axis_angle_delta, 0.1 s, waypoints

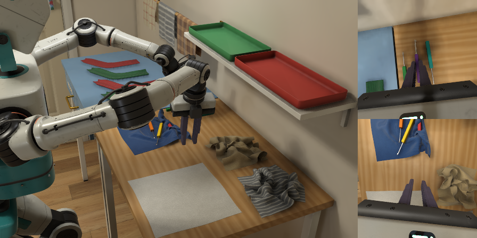R 553 -150 853, 1 17 -99, 98 -17 -2, 25. L 689 129 801, 42 0 -91, 0 -100 0, 11. Base. Camera 96 -1138 1554, 34 80 -50, 92 -39 0

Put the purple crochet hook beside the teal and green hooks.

right position: 0.0 0.0 0.0
left position: 0.1 0.0 0.0; rotation: 0.66 -0.54 0.53 0.2; gripper: 2.2
base: 0.0 0.0 0.0
